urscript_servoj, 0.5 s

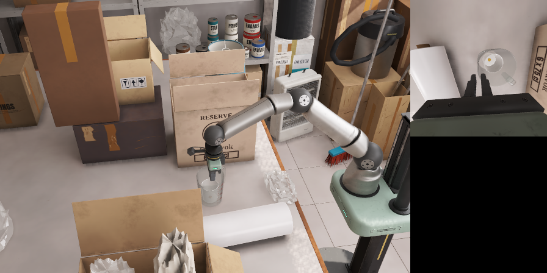R joints 25 49 46 69 -39 76 20, 677 -22 198, 3 -7 -100, 1 -100 7, 10. Torso joints 579. Base. Camera 835 1185 1372, -9 -78 -62, -99 12 -2
servoj([0.4350, 0.8494, 0.8090, 1.1978, -0.6748, 1.3208, 0.3405])
rq_move(231)
set_torso([0.579])
set_base([0.000, 0.000, 0.0000])

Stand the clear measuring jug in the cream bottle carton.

servoj([0.4379, 0.8664, 0.7921, 1.2290, -0.6840, 1.2745, 0.3498])
rq_move(191)
